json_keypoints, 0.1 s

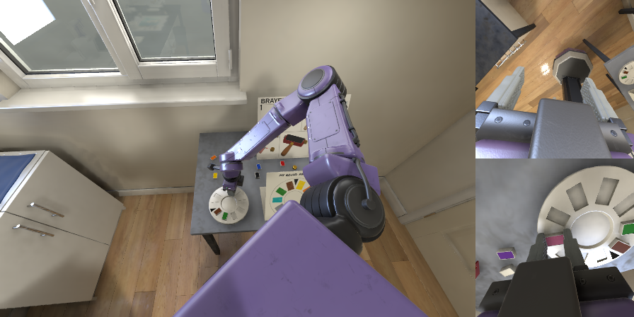R 375 -260 31, 0 0 -100, -57 82 0, 29. L 468 310 437, 0 0 -100, 0 -100 0, 94. Base. Head -42 54. Camera 104 -49 735, 44 -39 -81, -67 -74 0
{"right": {"points": [375.0, -260.8, 150.9, 389.2, -280.6, 30.9, 361.2, -240.2, 31.0]}, "left": {"points": [467.9, 310.4, 556.9, 467.9, 253.4, 436.9, 467.9, 367.4, 436.9]}, "base": [0.0, 0.0, 0.000], "head": [-0.731, 0.942]}

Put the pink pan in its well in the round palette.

{"right": {"points": [375.2, -260.8, 149.8, 393.3, -286.4, 29.7, 357.3, -234.5, 29.9]}, "left": {"points": [468.0, 310.3, 556.9, 468.0, 253.3, 436.8, 468.1, 367.3, 436.9]}, "head": [-0.730, 0.942]}
